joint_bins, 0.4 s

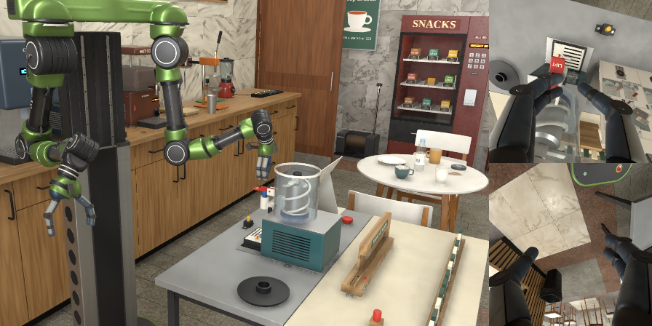R joints -3 -36 143 -41 -98 -91, 269 -284 1032, 18 0 -98, 3 100 1, 100, tips 0 -59 145, 12 58 147, -12 58 146. L joints 38 -1 120 -35 -104 -119, 335 487 1039, 4 -7 -100, -38 92 -8, 21, tips 0 19 145, 12 -19 147, -12 -18 147. Torso joints 773. Base. Camera 1527 -826 1623, -68 68 -29, 70 71 3

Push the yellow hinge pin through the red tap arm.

128 128 128 128 128 128 202 128 128 128 128 128 128 128 128 128 159 110 98 123 166 158 61 128 130 128 128 126 128 128 126 128 128 128 128 128
